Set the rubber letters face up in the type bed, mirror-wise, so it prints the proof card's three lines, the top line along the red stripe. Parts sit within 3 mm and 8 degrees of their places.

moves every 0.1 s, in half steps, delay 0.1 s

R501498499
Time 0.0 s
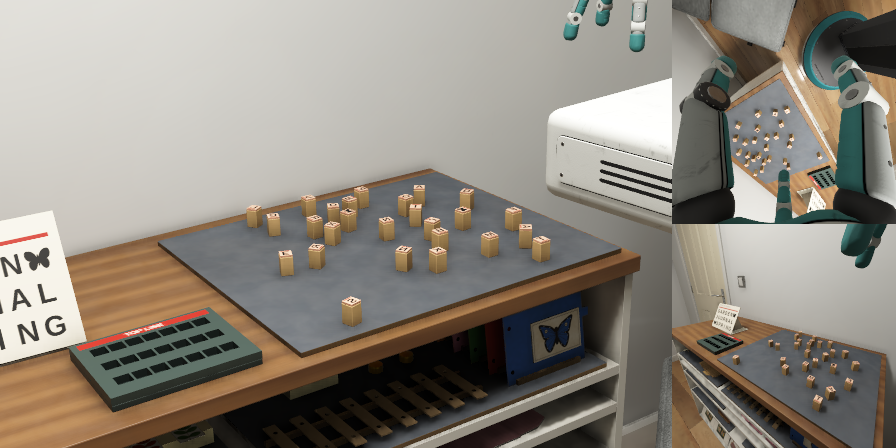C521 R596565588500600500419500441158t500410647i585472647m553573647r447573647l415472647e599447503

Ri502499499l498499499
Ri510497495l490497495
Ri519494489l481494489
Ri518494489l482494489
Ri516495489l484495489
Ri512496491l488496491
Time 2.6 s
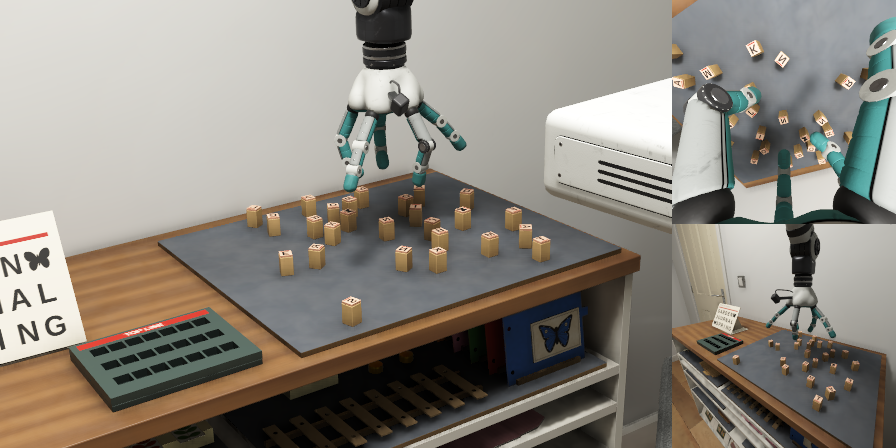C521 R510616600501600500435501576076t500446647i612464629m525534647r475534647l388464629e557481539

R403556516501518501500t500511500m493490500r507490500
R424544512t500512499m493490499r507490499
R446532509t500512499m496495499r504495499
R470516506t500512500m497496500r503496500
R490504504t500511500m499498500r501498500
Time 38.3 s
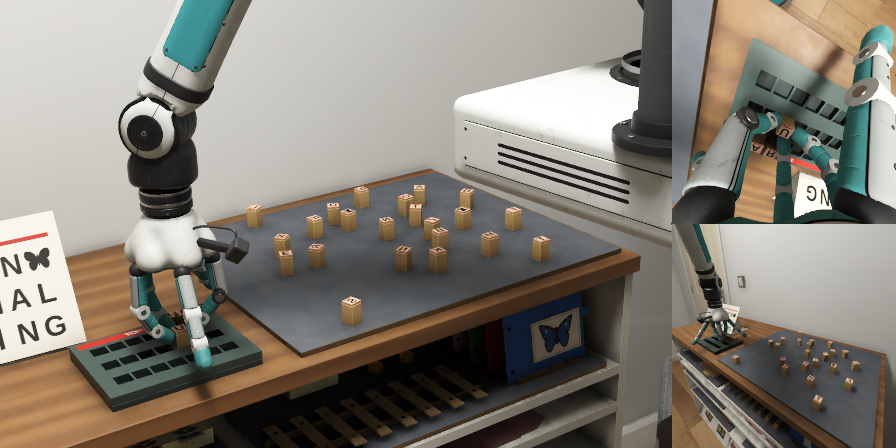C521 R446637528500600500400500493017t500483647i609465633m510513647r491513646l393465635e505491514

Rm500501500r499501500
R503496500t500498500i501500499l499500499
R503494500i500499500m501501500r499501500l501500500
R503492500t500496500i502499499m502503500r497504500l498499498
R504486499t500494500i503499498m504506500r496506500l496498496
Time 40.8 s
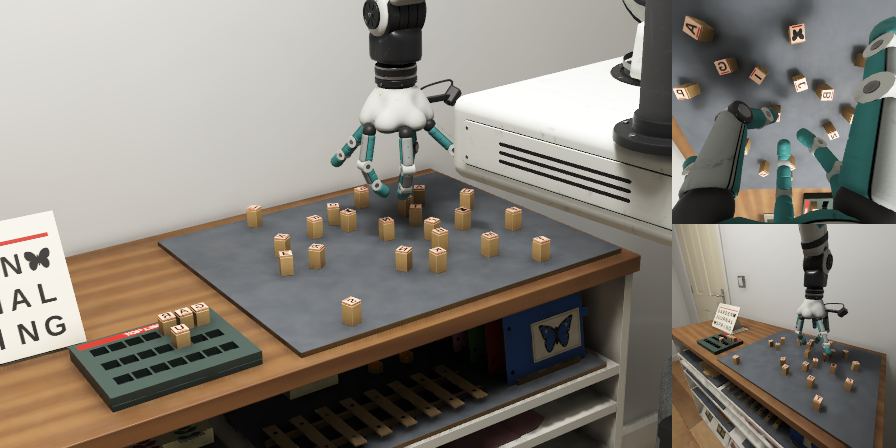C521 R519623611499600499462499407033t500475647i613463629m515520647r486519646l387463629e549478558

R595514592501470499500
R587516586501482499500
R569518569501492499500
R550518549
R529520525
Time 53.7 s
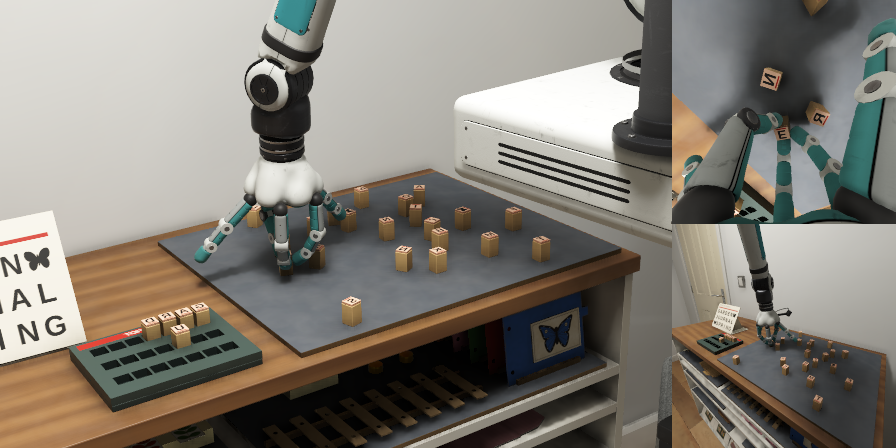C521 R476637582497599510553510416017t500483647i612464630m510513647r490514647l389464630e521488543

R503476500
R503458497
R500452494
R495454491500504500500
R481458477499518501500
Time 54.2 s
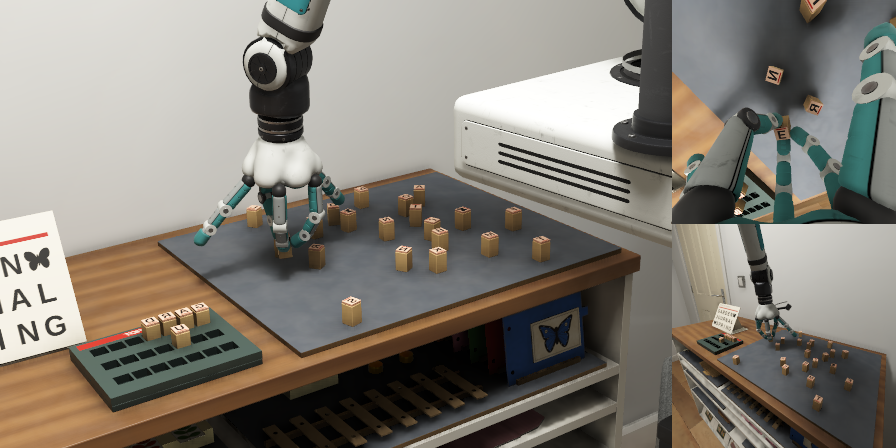C521 R476628581497599511552510415017t500483647i610465632m509513647r490514647l390464632e524481540

R469464461497534503500
R465470453496554504500
R465474456495568507500
R466476458495574507500
R465478456495576507500
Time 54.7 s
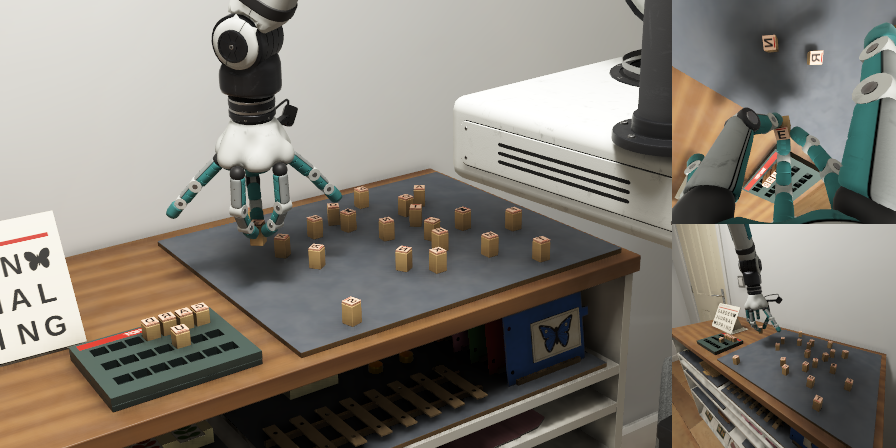C521 R466620570498600509504509400017t500483647i610465632m509513647r490514647l390464632e522478532

R464480457494576505500
R462482456496576504500
R464484455496576504500
R464486455496576504500
R465488456496576504500
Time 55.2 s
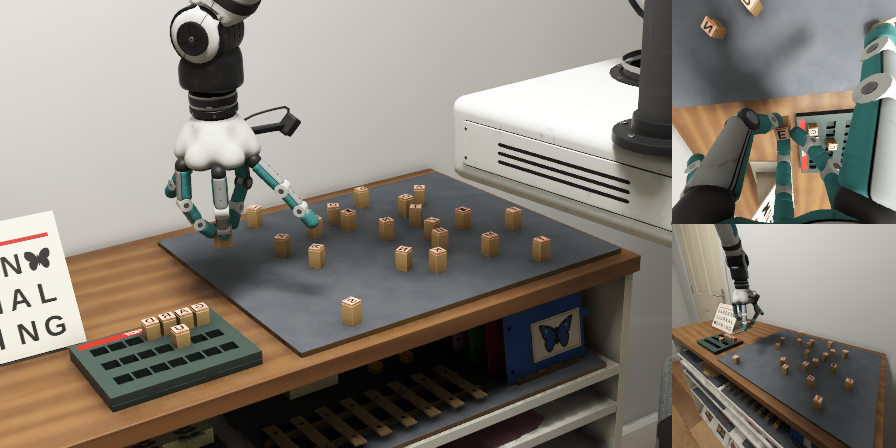C521 R457617559499600506444504417017t500483647i610465632m509513647r490514647l390464632e519477527

R464490455496576504500
R462494456496576504500
R464498455497576503500
R464502455497576503500
R462504456497576503500
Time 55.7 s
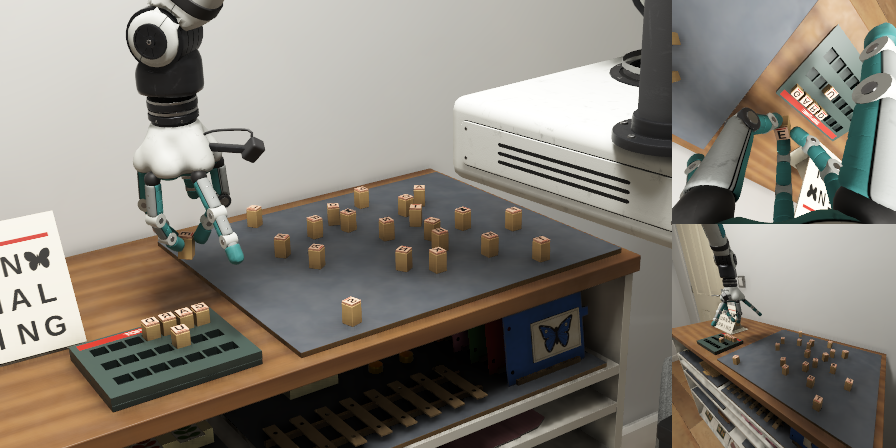C521 R445616546500600504402500481017t500483647i610465632m509513647r490514647l390464632e514480520

R462510456497576503500
R464514457496576501500
R466518458496570501500
R466522460497562503500
R470528465499548501500
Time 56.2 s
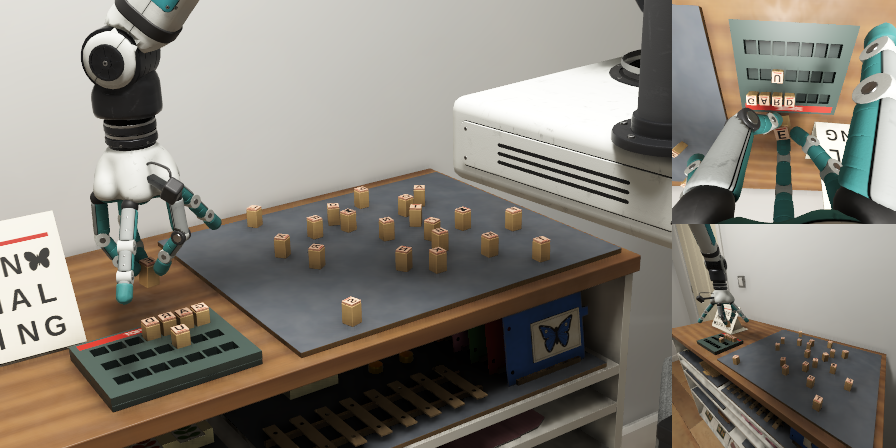C521 R435620534500600501411500545017t500483647i610465632m509513647r490514647l390464632e508487515

R476532468499532501500
R487532480499516501500
R496526493
R501514499
hold
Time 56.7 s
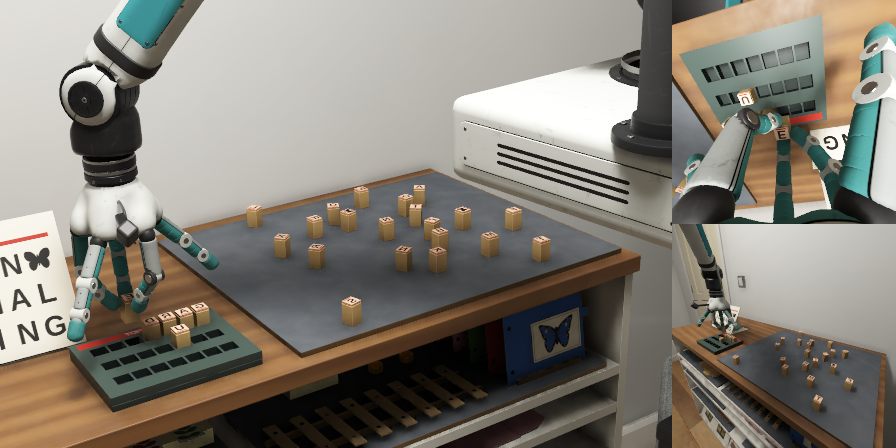C521 R431628530500600500419500558017t500483647i610465632m509513647r490514647l390464632e504494514

hold
hold
R503510500499498496500
R503522500498496491500
R503526500
R503520500500498497500
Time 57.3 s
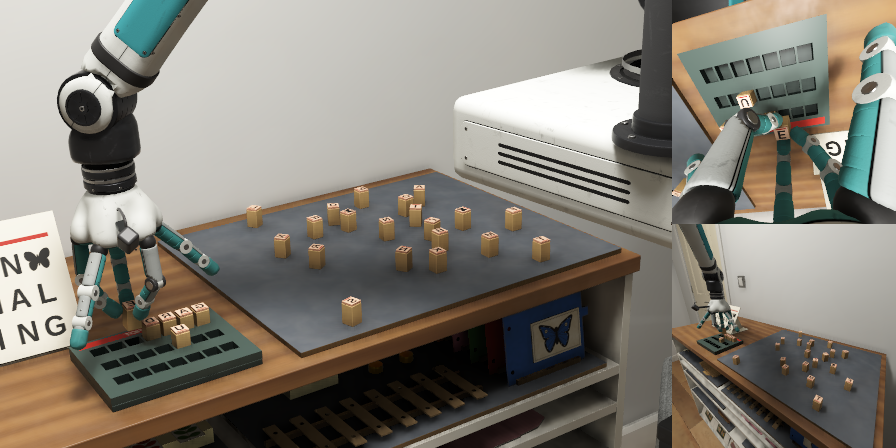C521 R432631529503600499418503557017t500483647i610465632m509513647r490514647l390464632e502497514

R503516500
R503516500
R503514500
R503512500
R501506499
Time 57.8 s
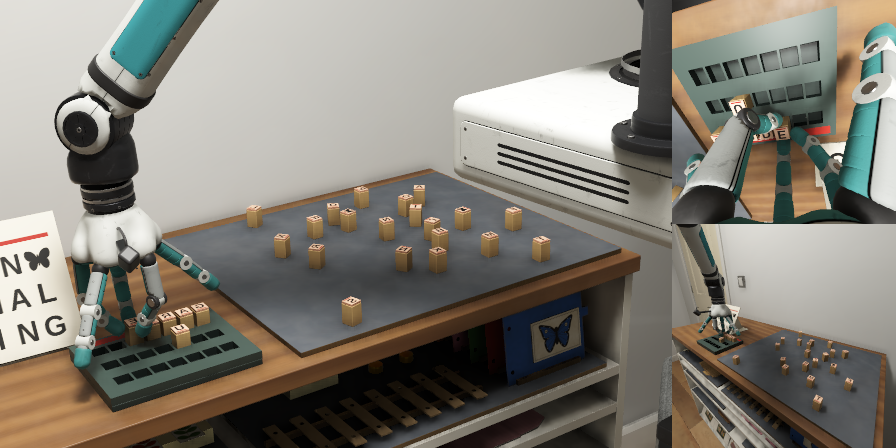C521 R432636530505600499417504556017t500483647i610465632m509513647r490514647l390464632e500502514

hold
hold
hold
Rr501499499
Rt500499500m500499500r500499500
Rm500501500r500501500
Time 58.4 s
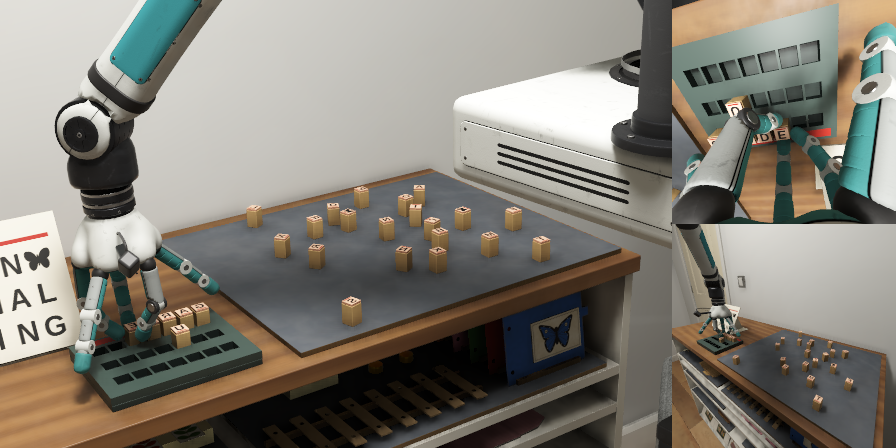C521 R431637530505600499417504556017t500483647i610465632m509513647r490514647l390464632e500503514

R503496500t500499500m501501500r499501500
Rt500499500m501502500
R503494500t500498500r499502500
R504492499t500495500i501500499m503504500r497504500l499500499
R504486499t500494500i502499498m504506500r496506500l498499498
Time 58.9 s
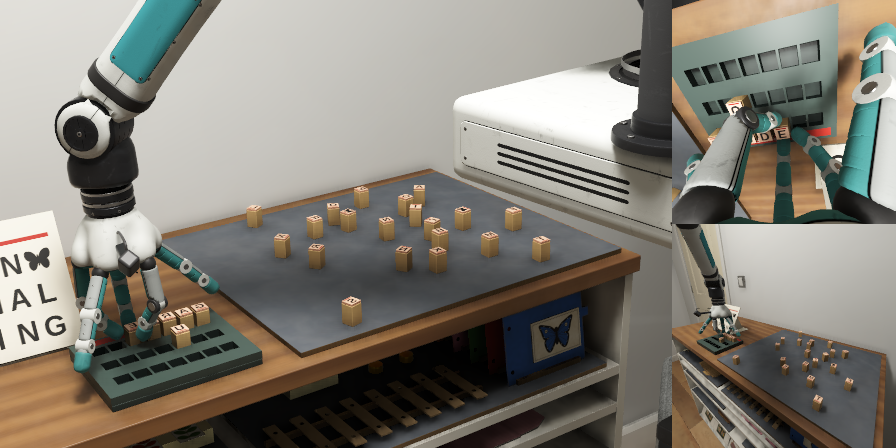C521 R431637530505600499417504556020t500481647i610465632m510514647r489515647l390464632e500502514

R503474500
R506464503i502499498l498499498
R520468519r500501500
R541480541
R565486568500504500500
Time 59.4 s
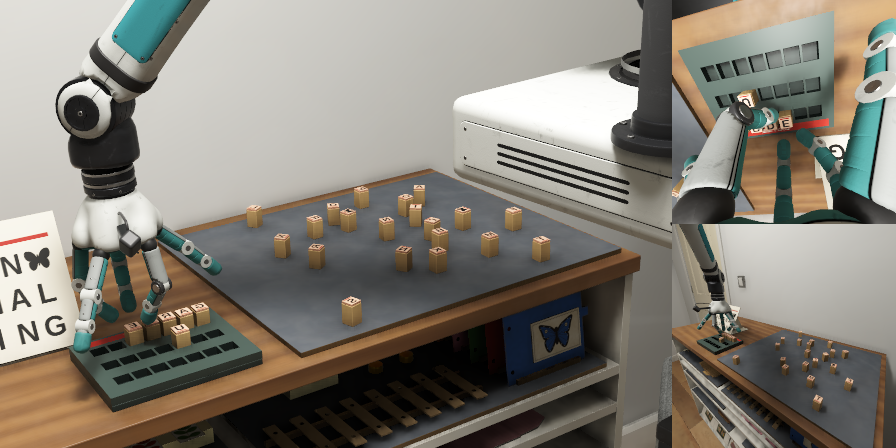C521 R434630532504600499417504556033t500476647i612464629m514520647r485520647l388463630e504496517

R583488587501506501500
R594488596501508501500
R596488599501510501500
R596488599501510501500
R597488596501508501500
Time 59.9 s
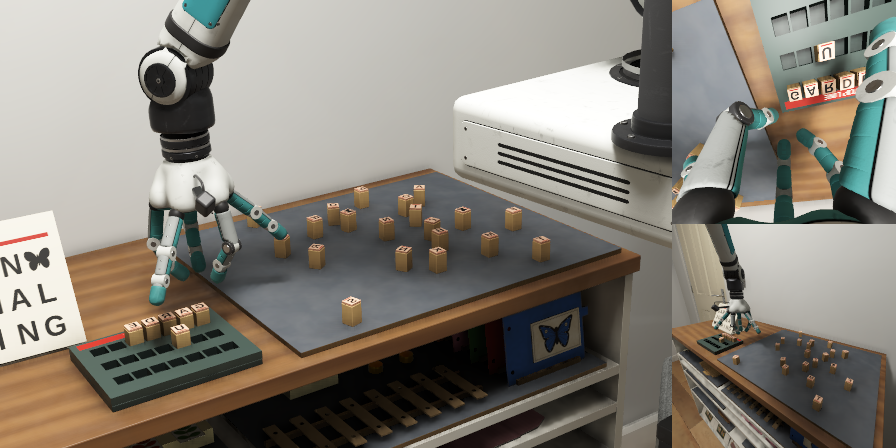C521 R454628554503600499421503561033t500476647i613464629m514520647r485520647l388463629e512487528

R597488596501508501500
R599488596501510501500
R601488595501510501500
R604492592501510501500
R602496591501508501500
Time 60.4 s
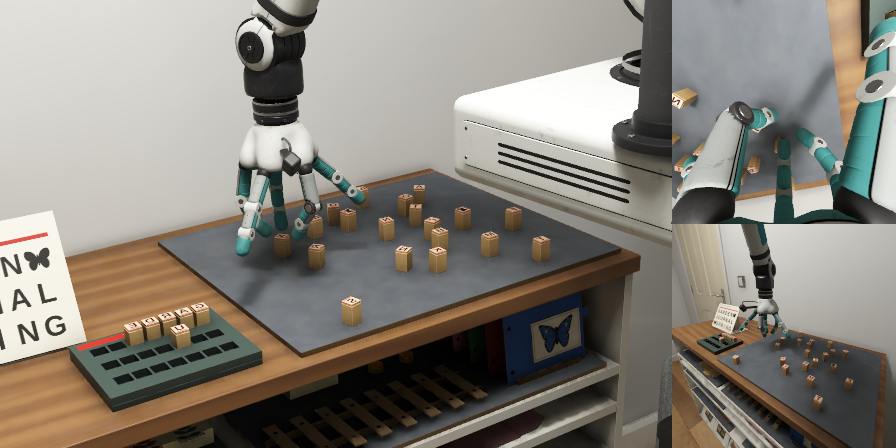C521 R482625583501600500427501568033t500476647i613464629m514520647r485520647l388463629e529480545

R604502586501508501500
R600506582
R593510575
R574514560
R555516542
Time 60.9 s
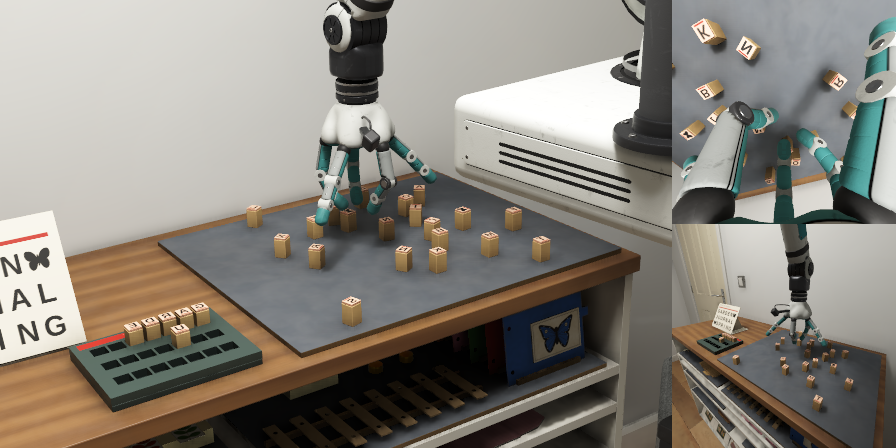C521 R505627604499600500430500571033t500476647i613464629m514520647r485520647l388463629e540481555

R530520521
R512522508
R503514500
hold
R501498499
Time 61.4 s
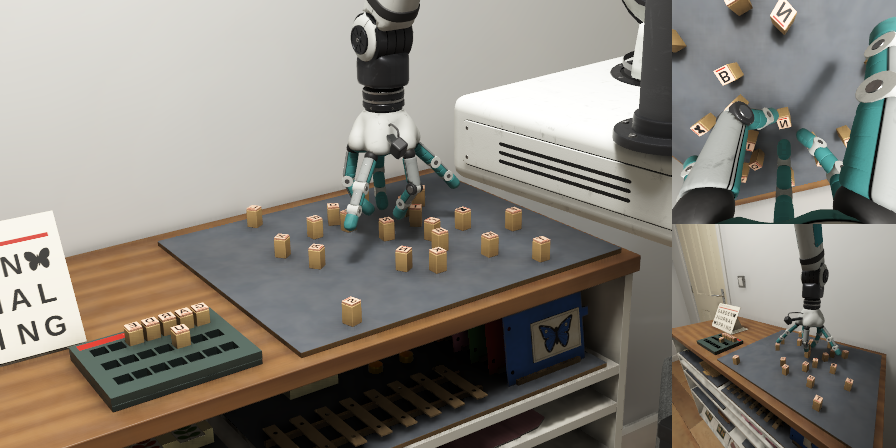C521 R512632610500600500430500571033t500476647i613464629m514520647r485520647l388463629e543485560

hold
R501500499t500503500m499498500r502498500
R501510499500498500500t500506500m497496500r504495500
R501520499m497496500
R501522499500498500500t500506500m497496500r504494500
R501518499t500506500m497495500r504494500
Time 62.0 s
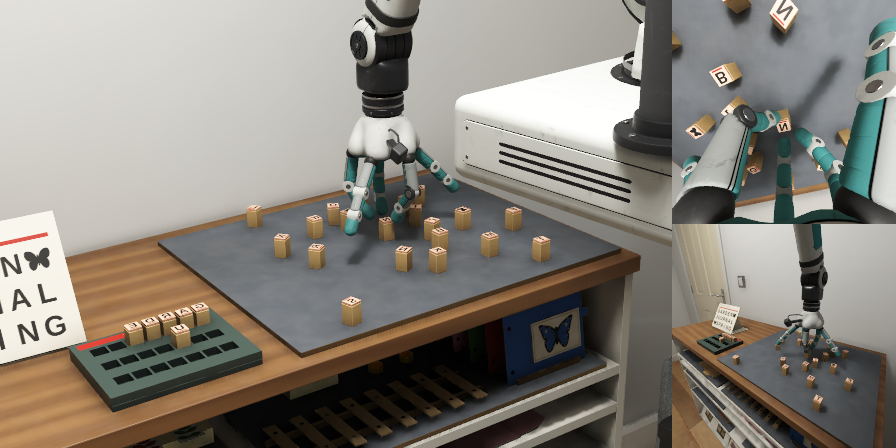C521 R512635610500600500429500570024t500481647i613464629m512517647r489516647l388463629e542487562

R501510499t500506500m497495500r504494500
R501502499500500500500t500501500m497495500r501498499
Rt500503498m499499499r502496498
Ri499500501l501500501
Ri498501502l502501502
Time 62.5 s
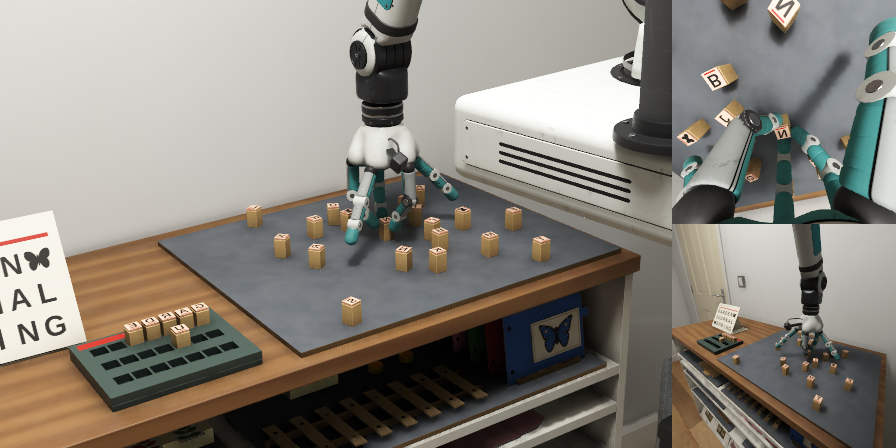C521 R512637609500600500429500570016t500484647i613464629m510513647r490513648l388463629e541489562

Ri497501502
R503494500
R503476500
R501458499i500500501l502500501
R499452496
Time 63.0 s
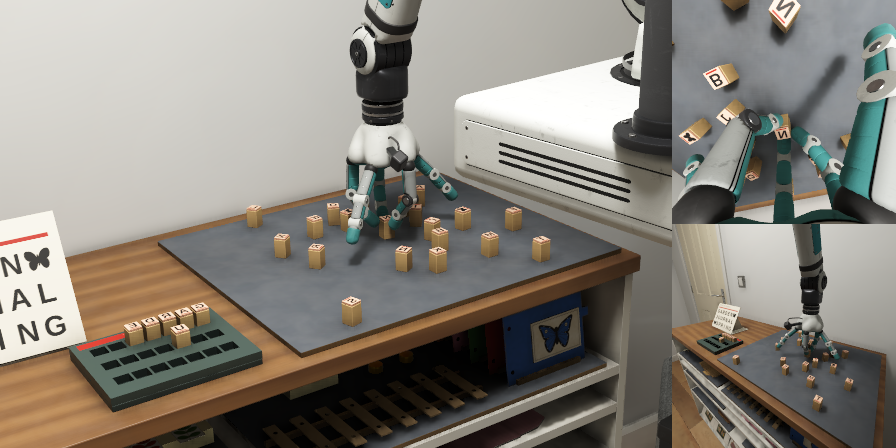C521 R512635610500600500429500570017t500484647i609465632m510513647r490514648l389464631e542487561

R491458487
R467470468
R442480442i501500499r503496498
R420482422500496500500
R407482411500494500500
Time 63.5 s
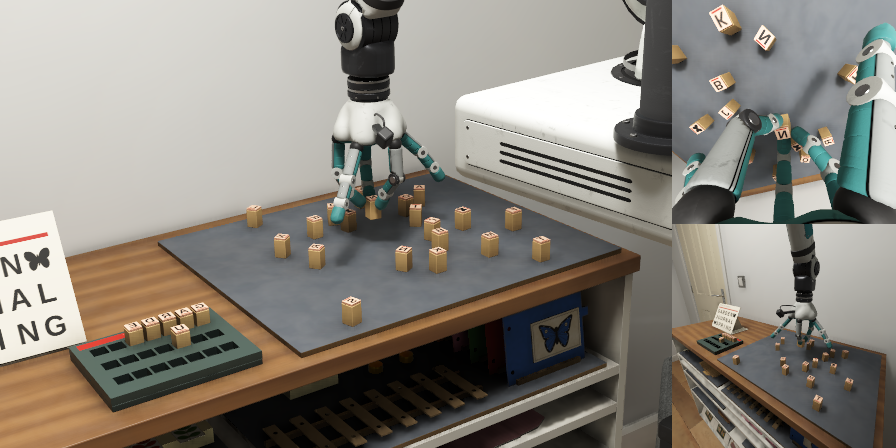C521 R505626603500600500429500570017t500484647i610465632m510513647r490514648l391464632e540480554

R403482407500494500500
R402482408499492501500
R402484408499492501500
R402484408499492501500
R402486408499492501500
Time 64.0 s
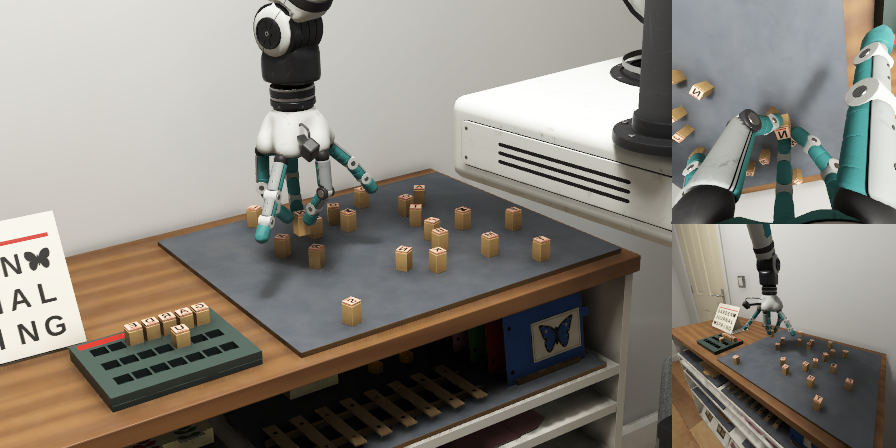C521 R476621576500600500424500565017t500484647i609465633m510513647r491514648l391464632e525478537

R402486408499492501500
R402490408499494501500
R402494408499494501500
R403498407499492501500
R406504407
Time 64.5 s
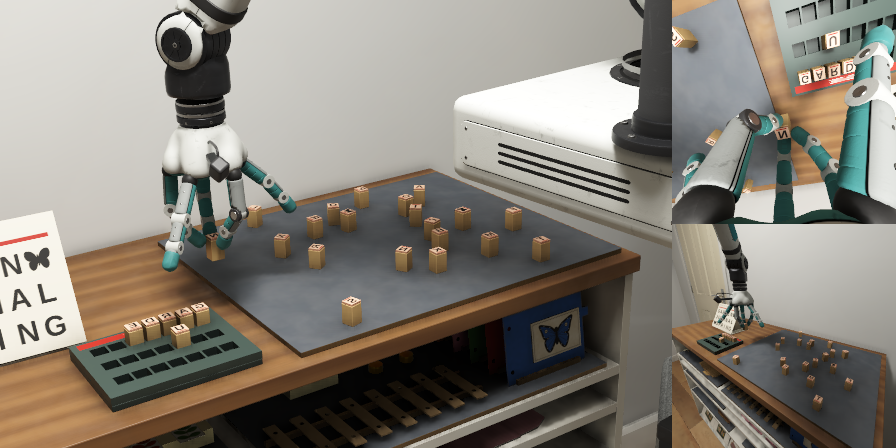C521 R450619551501600500420500560017t500484647i609465633m510513647r491514648l391464632e513483523

R412510410500496503500
R420516416
R438520432
R457522450
R480522475
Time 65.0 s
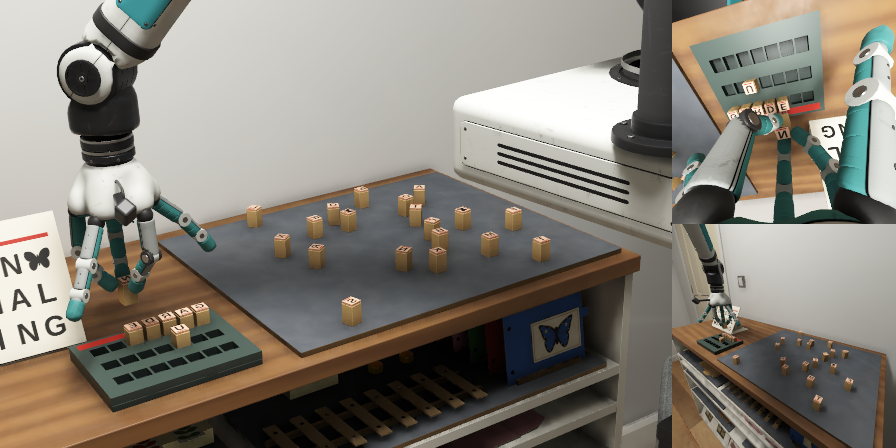C521 R428624529500600500418500558017t500485647i609465633m510513647r491514648l391464632e503494513

R495520491
R501512499
R503502500
hold
hold
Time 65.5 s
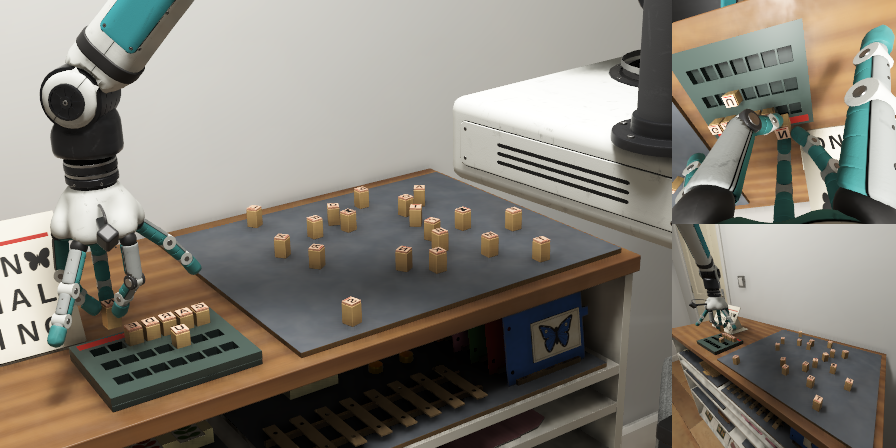C521 R426627527500600500418500558017t500485647i609465633m510513647r491514648l391464632e502497512

R503510500500504500500
R506524500500508500500
R506528500
R503522500
R503518500
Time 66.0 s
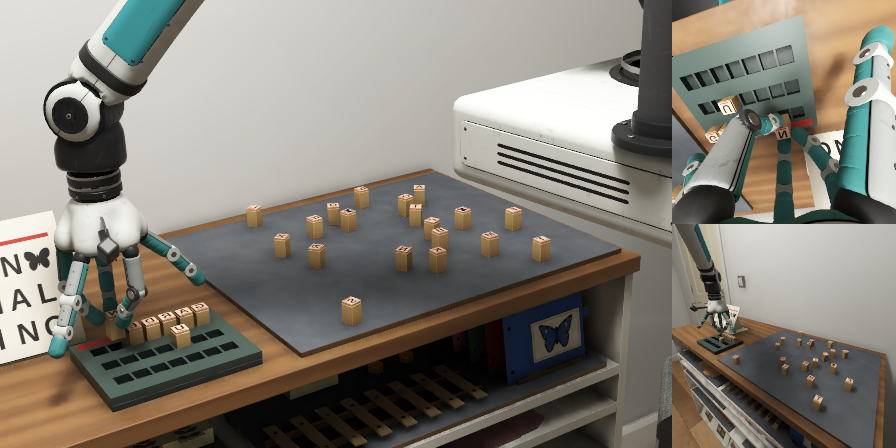C521 R427632527500600500420500561017t500485647i609465633m510513647r491514648l391464632e501500513

R504516499
R503514500
R503514500
hold
hold
